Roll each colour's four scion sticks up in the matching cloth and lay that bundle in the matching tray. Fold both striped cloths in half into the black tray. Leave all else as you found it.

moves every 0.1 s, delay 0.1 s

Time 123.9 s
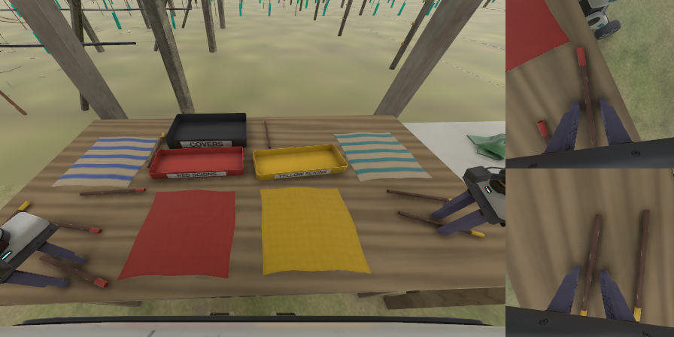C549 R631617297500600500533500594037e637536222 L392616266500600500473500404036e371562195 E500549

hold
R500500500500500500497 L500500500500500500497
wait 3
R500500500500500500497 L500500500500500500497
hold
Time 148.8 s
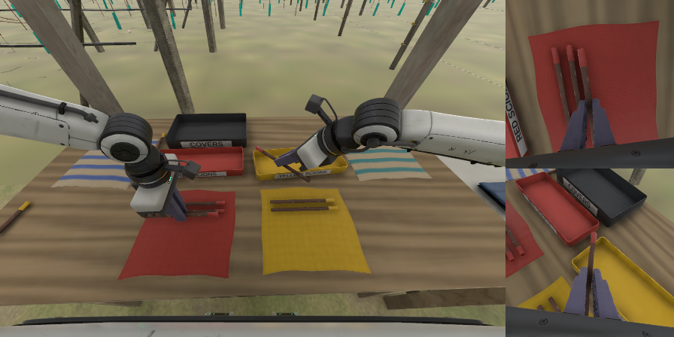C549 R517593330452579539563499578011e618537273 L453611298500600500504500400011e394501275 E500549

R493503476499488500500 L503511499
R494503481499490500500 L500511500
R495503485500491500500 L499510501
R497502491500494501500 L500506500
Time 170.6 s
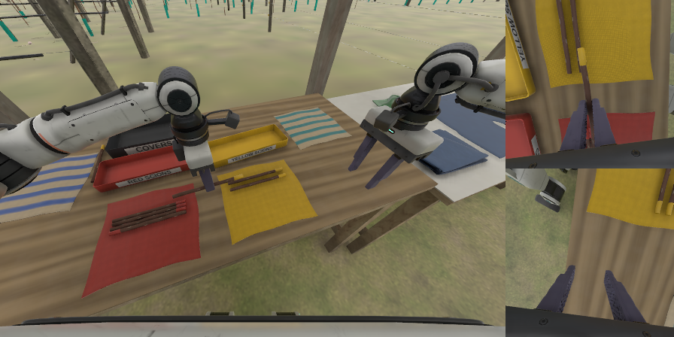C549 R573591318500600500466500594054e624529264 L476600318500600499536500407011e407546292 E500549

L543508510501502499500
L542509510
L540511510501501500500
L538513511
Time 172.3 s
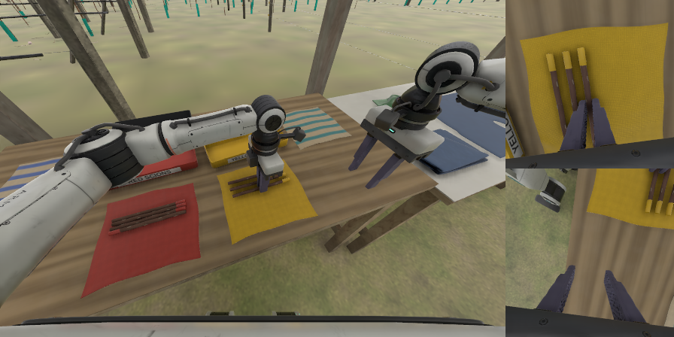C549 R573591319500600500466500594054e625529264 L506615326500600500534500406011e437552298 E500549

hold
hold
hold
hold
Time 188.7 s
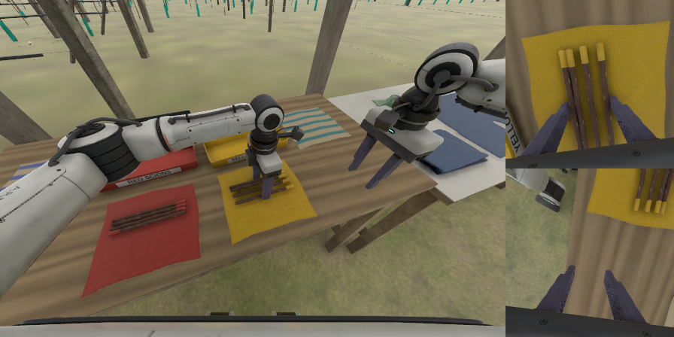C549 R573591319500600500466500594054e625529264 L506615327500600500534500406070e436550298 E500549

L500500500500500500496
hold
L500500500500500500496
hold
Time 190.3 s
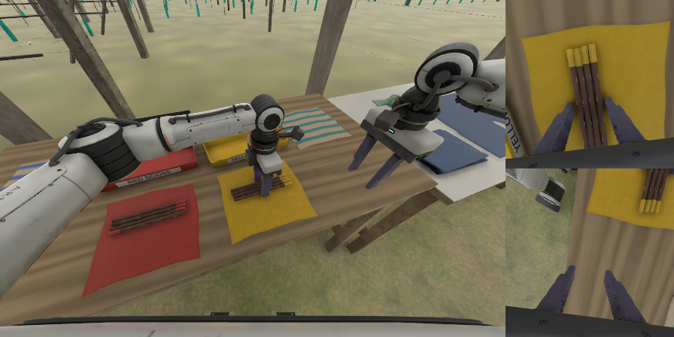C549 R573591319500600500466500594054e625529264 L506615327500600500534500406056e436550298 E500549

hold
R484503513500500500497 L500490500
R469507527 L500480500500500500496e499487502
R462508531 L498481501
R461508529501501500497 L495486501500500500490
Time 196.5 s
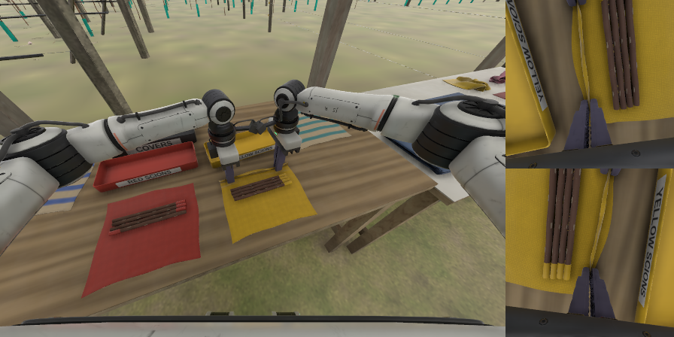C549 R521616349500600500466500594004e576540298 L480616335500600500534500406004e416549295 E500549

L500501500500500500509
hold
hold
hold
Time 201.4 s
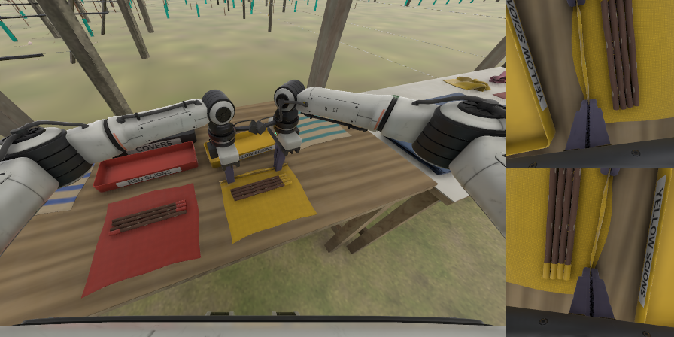C549 R521616349500600500466500594002e577540298 L480616335500600501534500406002e415549295 E500549

hold
hold
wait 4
R501496499504500501500e510493498 L500496499504500502500
R501491498508500503500 L501491497508500503500
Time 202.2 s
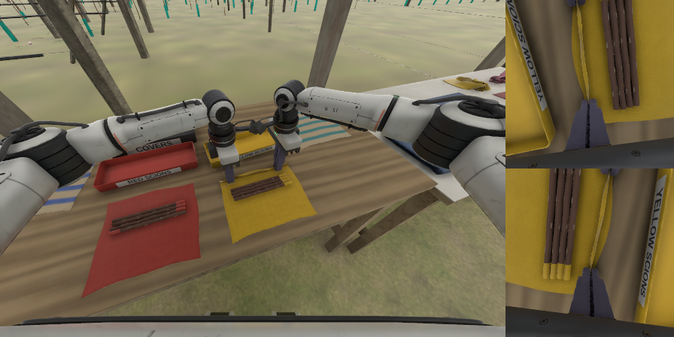C549 R521616348500600501466499594002e578538298 L480616335500600501534501406002e415549295 E500549

R502488497510500504500 L501488496510500503500
R502489496510500504500 L501489496510500504500
R502490495511500504500 L502490496511500504500
R502491494512500504500 L503490494512500504500
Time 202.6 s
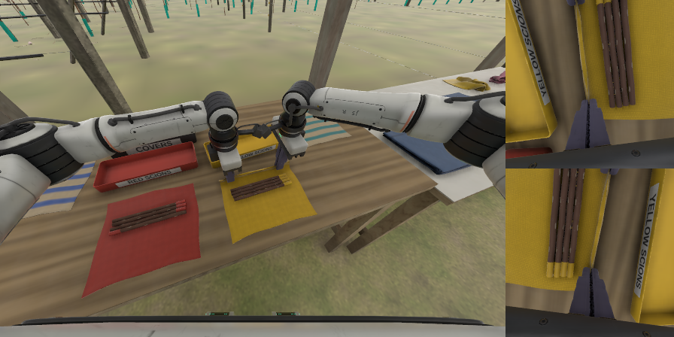C549 R522611347494598517467482593002e590536294 L480611333494598517533518407002e414546295 E500549

R503492493512500504500 L502491493512500505500
R503493493512500504500 L503493492512500505500
R503495493512500505500 L504495492512500504500
R503496492511500505500 L503497491511500504500
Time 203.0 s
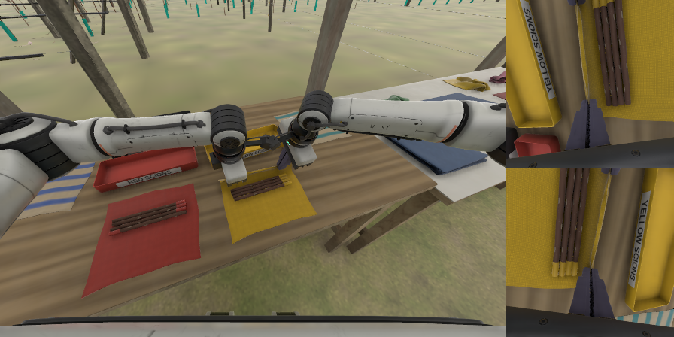C549 R523608344488593535469463587002e600535288 L481608330488593535531537413002e415544296 E500549

R503497492511500504500 L503497491511500505500
R503498492512500504500 L503498491512500505500e513498504
R503500491512500504500 L504499491512500504500e515498504
R503500491511500504500 L504499490511500504500e518492505
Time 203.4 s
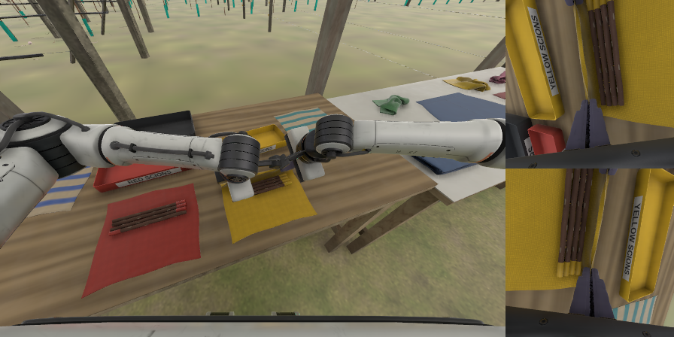C549 R524607340481584551472445579002e608538283 L483607326482584551528554421002e421544297 E500549

R503501492511500504500 L503501491511500504500e521490505
R504503492511500504500 L503503491510500504500e525490504
R504505491510500503500 L503505491509499504500e525492504
R502505491508500503500 L503506491508499503500e522497503
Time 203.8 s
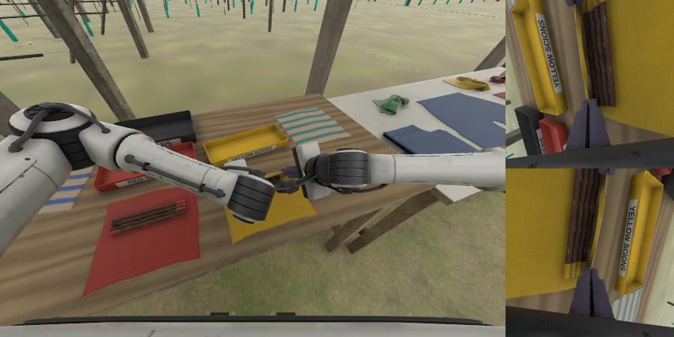C549 R526608336476572566476430567002e614544277 L484608321476572566524570433002e431540299 E500549

R497505491507499503500e508533484 L502506492507500503500e520501502
R500505493506500502500e509550474 L503505493506500502500e519501502
R506504496505501501500e507539476 L502504495504500502500e514501500
R505502499e504515488 L501502498e506500500
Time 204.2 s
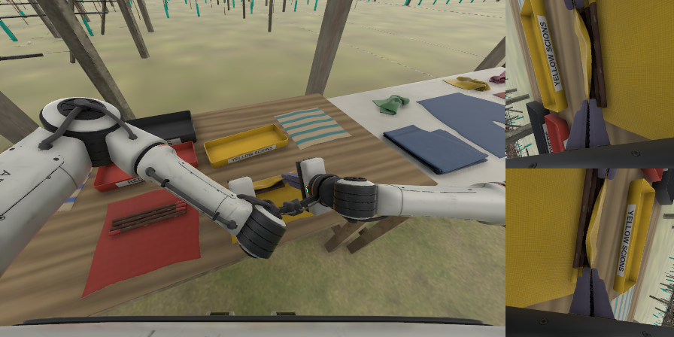C549 R526610332474565571478424562002e617560268 L485610318474565572522576439002e439540300 E500549

L500501500500500500500
hold
hold
hold
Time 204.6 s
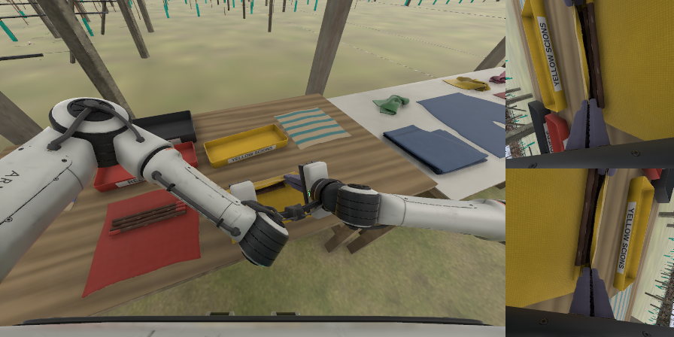C549 R527610332474564572478423560002e618560268 L486610318474564572522577439002e439540300 E500549

hold
hold
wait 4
R501500499500500500510 L500499499500500500510e502497500
R501499499500500500508 L500498499500500500508e504493500
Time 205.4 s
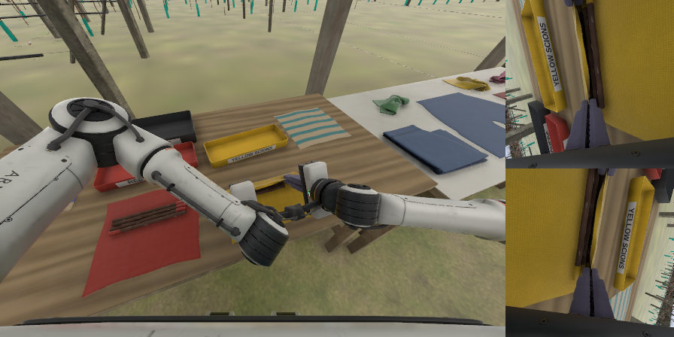C549 R527610332474564572478423560002e618560267 L485610318474564572522576439002e440539300 E500549

R500498499 L500498499e505490500
R500498499500500500514 L500499499500500500514e505490500
L501499499e505491499
Le504491500
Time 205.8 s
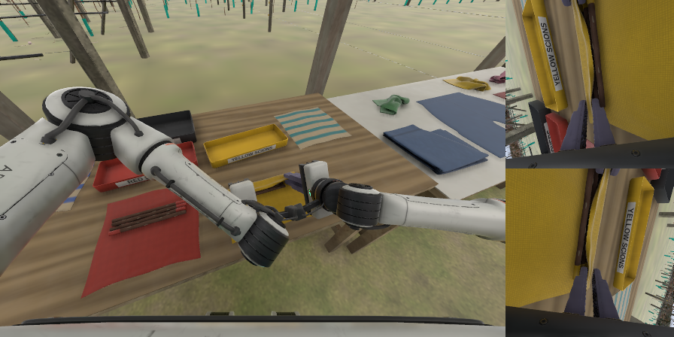C549 R527609332474564572478423560010e618560267 L486609318474564572522577439010e442535300 E500549

hold
hold
hold
hold
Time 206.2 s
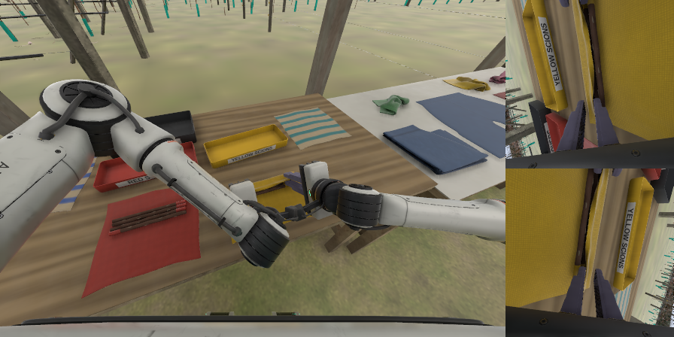C549 R527609332474564572478423560016e618560267 L486609318474564572522576439016e442534300 E500549

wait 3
R502496495499500500504 L502496494499500499504e505491499
R504493489497500499506 L504493488497500499506e507483499
R505492487494500498500 L506492486494500498500e505478498
R505493487491500497500 L506493486491500497500e498478498
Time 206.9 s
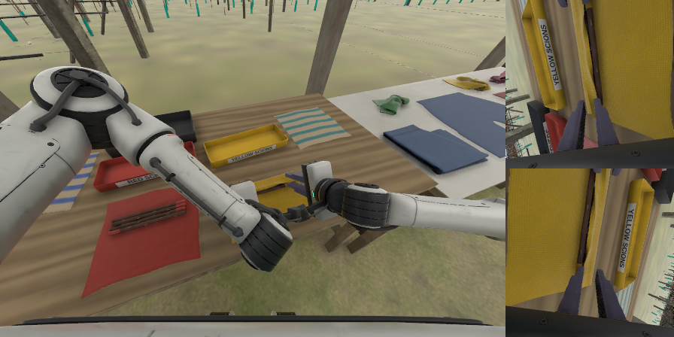C549 R529607328475568569477427564022e619557267 L487607313476568569523573436016e444528299 E500549

R505495486488500495500 L504495485488500496500e488485499
R505496485486500494500 L504496485486500495500e480493500
R504496485484500494500 L505496485485500495500e479497500
R505497485484500495500 L506496485484500495500e480498499
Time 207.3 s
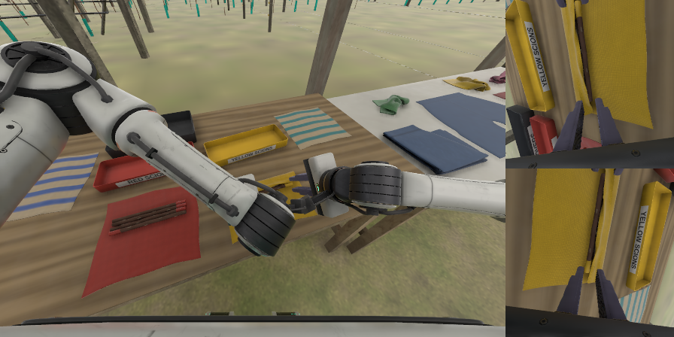C549 R531605322481582553472443578022e617551272 L489605307481582553528557422022e437523299 E500549

R506498484484500495500 L506498485484500494500
R506499483484500494500 L505499485484500494500
R506502484484500494500 L505502485484500494500
R505505484484500494500 L506505484485500494500
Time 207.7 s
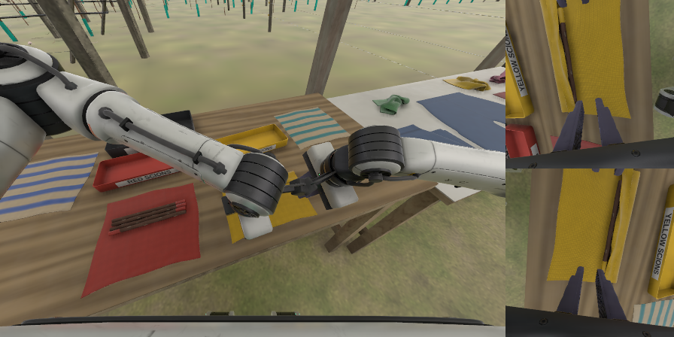C549 R534604314489594532468466589022e614547276 L492604300489594531532533411022e428525298 E500549

R506507483484500494500 L506507484485500495500e486518500
R506509483484500495500 L505509485484500495500e487521499
R506512483484501495500 L505512485484500494500e486521499
R505511484486500495500 L505512486486500495500
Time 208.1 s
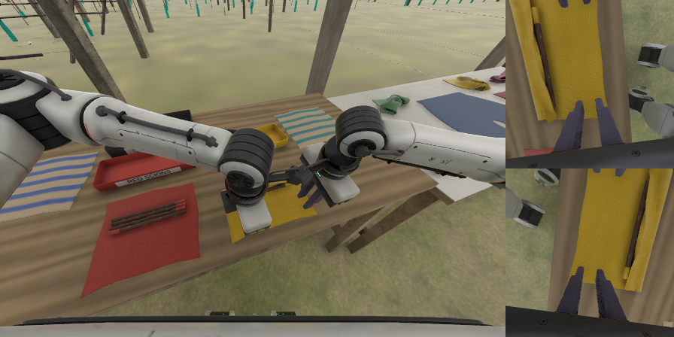C549 R536608307497600508467492594022e610547280 L494608293497600508533508406022e422533298 E500549

R503507490492500497500 L503508492492500497500
R502504496497500498500 L501504497497500499500
hold
hold
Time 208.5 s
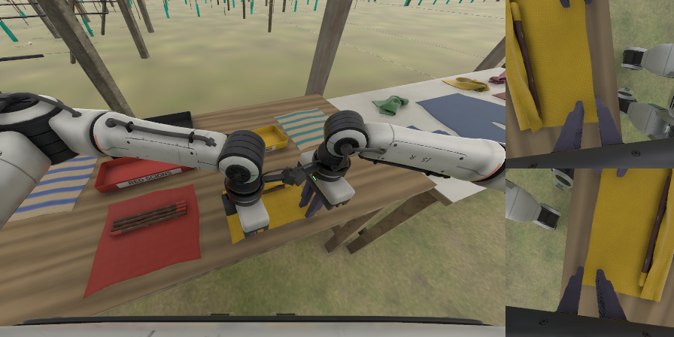C549 R537611304500600500466500594022e608548281 L495611291500600500534500406022e421537298 E500549

hold
hold
R500500501
R500501501
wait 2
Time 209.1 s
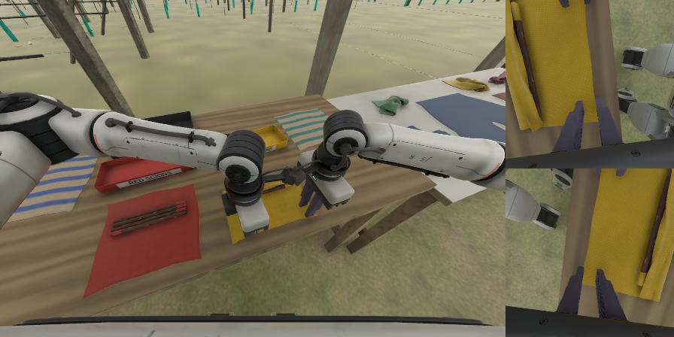C549 R537611305500600500466500594022e608548281 L495611291500600500534500406022e421537298 E500549

hold
R499507501 L500507500
R499513502 L499513501
R500513501 L499513501
R500510500 L500510501
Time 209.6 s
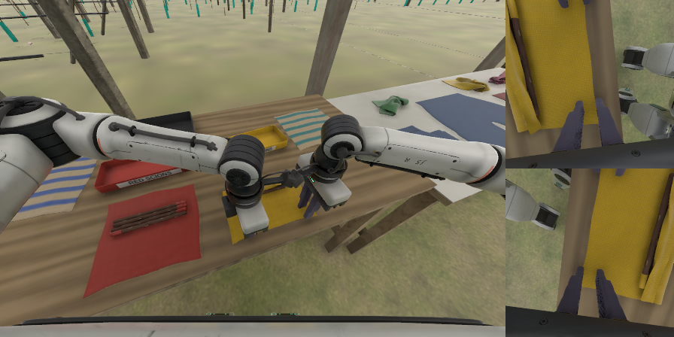C549 R537615305500600500466500594022e608550281 L495615291500600500534500406022e421540297 E500549

R500507500 L500507500
R500504501 L500504500
R500502501500500500497 L500502500
R500502500500500500509
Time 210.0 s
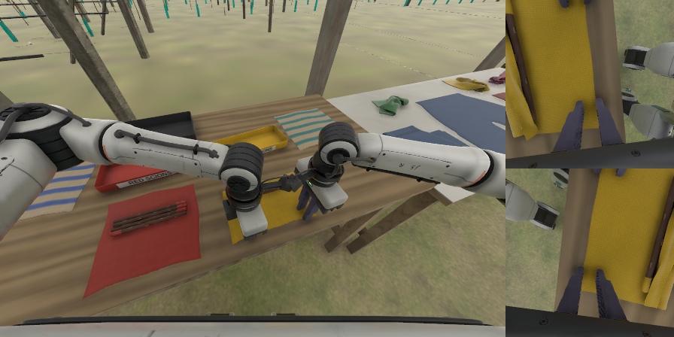C549 R537617305500600500466500594022e608551281 L495617291500600500534500406022e421541298 E500549

hold
hold
hold
R501502500
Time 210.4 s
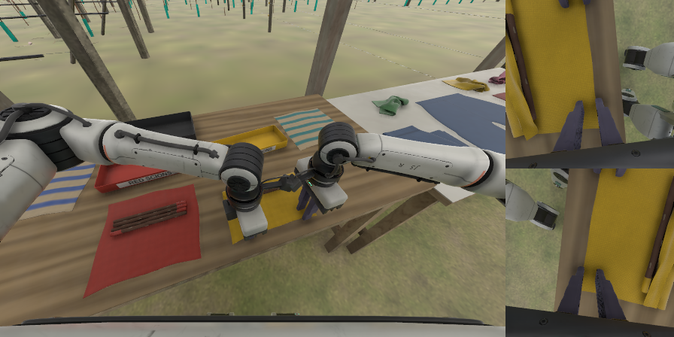C549 R537617305500600500466500594021e608551281 L495617291500600500534500406022e421541298 E500549

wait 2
R500502501500500500497 L500501501500500500496
R500502502 L499501502500500500492
R500502503 L499501503
R500502503500501500497 L499501503500500500490
R500502503 L499501503
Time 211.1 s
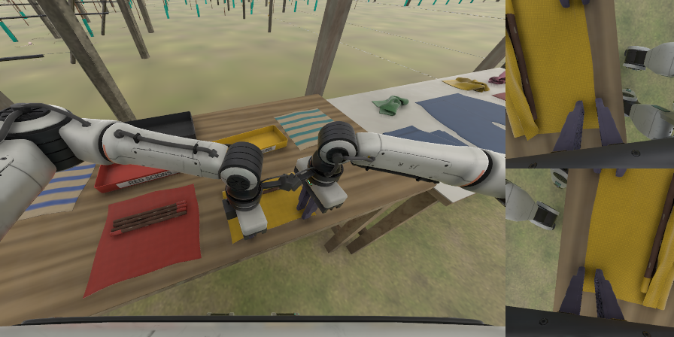C549 R536617306500600500466500594016e607551282 L495617292500600500534500406019e420541297 E500549

R500502502500500500497 L499501503500500500497
R500502502
R500502502500500500497 L499501502500500500497
R499502502 L499501502
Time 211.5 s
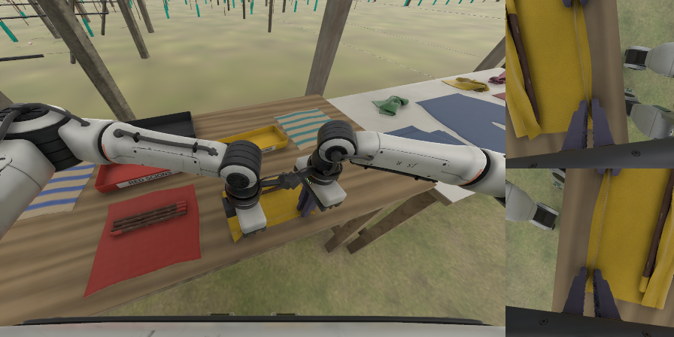C549 R536617307500600500466500594010e607551282 L495617293500600500533500406002e420541297 E500549

R500502502500500500497 L499501502500500500506
R500502502
R500502501501500500503
hold
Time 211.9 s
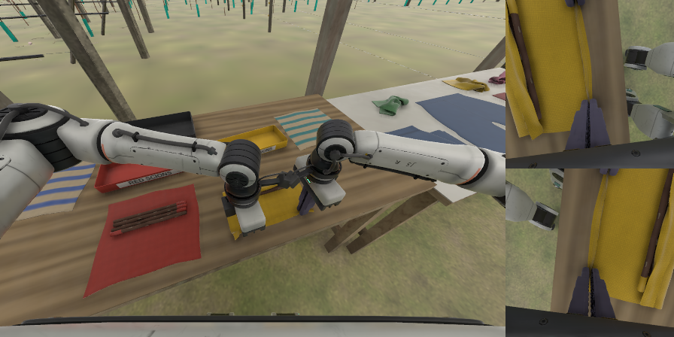C549 R536617307500600500466500594005e607551282 L494617293500600500533500406002e420541297 E500549

R500502501500500500497 L500501501500500500504
hold
hold
R500502501500500500507 L500501501500500500497
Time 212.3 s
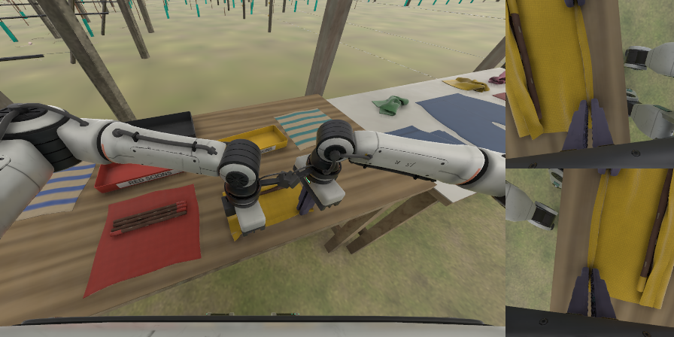C549 R536617307500600500466500594005e607551282 L494617293500600500533500406003e420541297 E500549

hold
L500501500500500500504
R501502500500500500497 L500501500500500501495
hold
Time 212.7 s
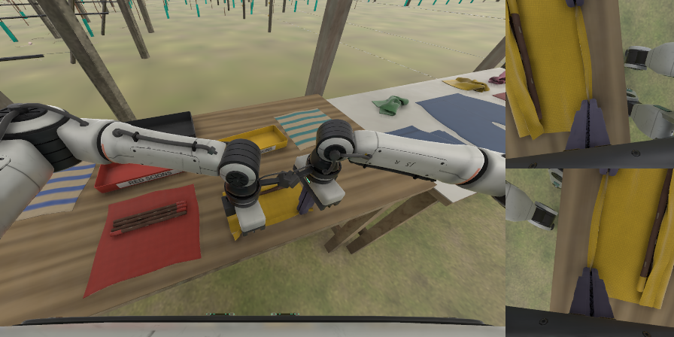C549 R536617307500600500466500594003e607551282 L494617293500600500533500406002e420541297 E500549

hold
R500502500500500500507
hold
R500502501500500500507
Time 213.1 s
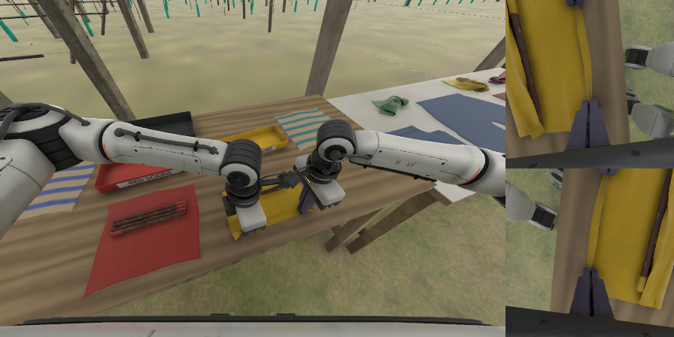C549 R536617307500600500466500594002e607551282 L494617293500600500533500406002e420541297 E500549

hold
hold
hold
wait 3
R500493502 L499492502
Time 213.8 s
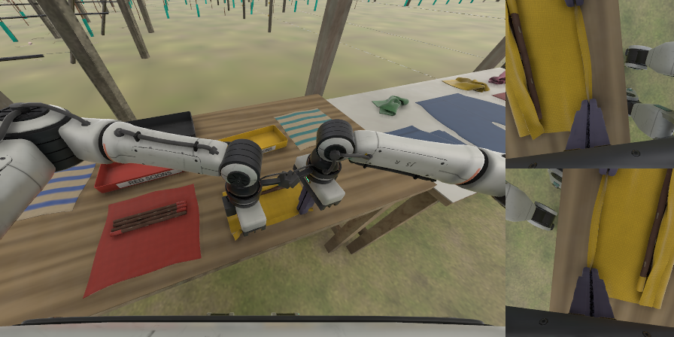C549 R536617307500600500466500594002e607551282 L494617293500600500533500406002e420541297 E500549

R500484503 L498484504
R498480505 L498481505
R498481506 L498481506
R498483507 L497482507
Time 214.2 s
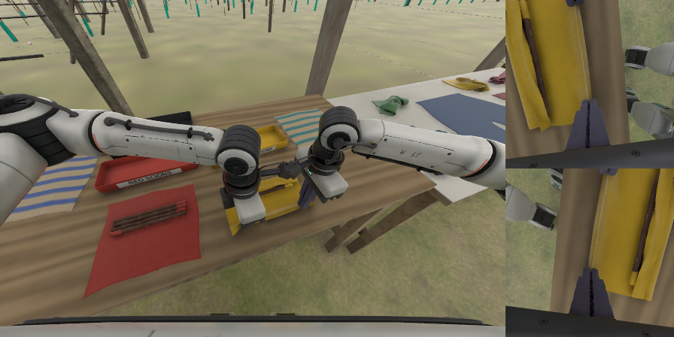C549 R535609309500600500466500594002e606548283 L494610295500600500533500406002e419537297 E500549

R497484508499500499500 L497484508499500499500
R496484510498500499500 L497485510498500499500
R496485512498500499500 L496485512498499499500
R496487513498500499500 L495487513498500500500
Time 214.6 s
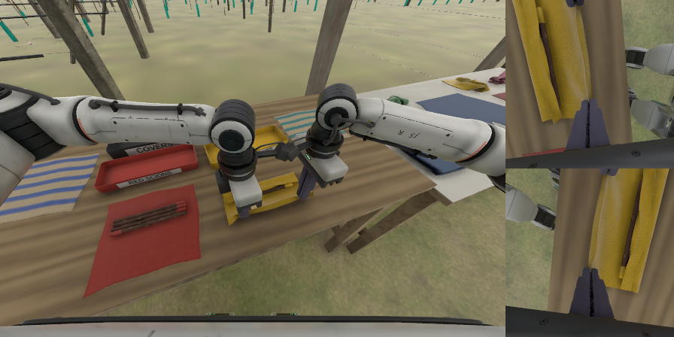C549 R534602314501600498466502594002e602544287 L492602299501600498534497406002e416534296 E500549

R495489514498500499500 L495489514498500500500
R495491515498500499500 L494491515497500499500
R494493516498500499500 L494492516497500499500
R494494517498500499500 L494494516498500499500e498495499
